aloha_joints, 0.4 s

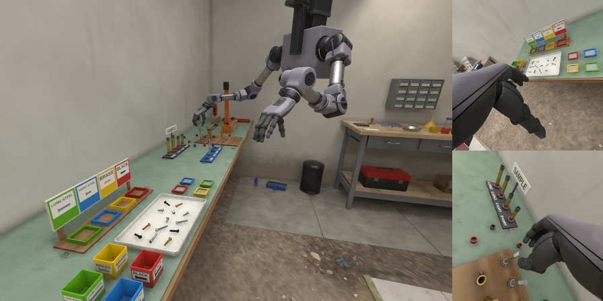R joints 4 42 78 48 -49 -11, 484 -559 134, 0 0 -100, 100 1 0, 32, tips 15 23 124, 23 70 125, 5 70 125, -11 40 66, -27 37 59. L joints 25 25 91 25 -79 1, 593 424 283, 0 0 -100, -100 0 0, 96, tips 15 12 123, 26 -105 124, 5 -106 125, -16 -106 122, -40 -102 103. Torso joints 647. Base. Camera 1080 1004 464, -45 -84 -31, -88 47 2
[0.429, 0.433, 1.594, 0.431, -1.375, 0.010, 1.00, 0.015, 0.012, 0.123, 0.026, -0.105, 0.124, 0.005, -0.106, 0.125, -0.016, -0.106, 0.122, -0.040, -0.102, 0.103, 0.068, 0.727, 1.367, 0.840, -0.848, -0.191, 0.34, 0.015, 0.023, 0.124, 0.023, 0.070, 0.125, 0.005, 0.070, 0.125, -0.011, 0.040, 0.066, -0.027, 0.037, 0.059, 0.647, 0.000, 0.000, 0.000]

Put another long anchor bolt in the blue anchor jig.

[0.428, 0.433, 1.594, 0.431, -1.375, 0.010, 1.00, 0.015, 0.012, 0.123, 0.026, -0.105, 0.124, 0.005, -0.106, 0.125, -0.016, -0.106, 0.122, -0.040, -0.102, 0.103, 0.108, 0.677, 1.268, 0.847, -0.821, -0.271, 0.21, 0.015, 0.029, 0.124, 0.022, 0.065, 0.125, 0.005, 0.063, 0.125, -0.011, 0.040, 0.066, -0.027, 0.037, 0.059, 0.647, 0.000, 0.000, 0.000]
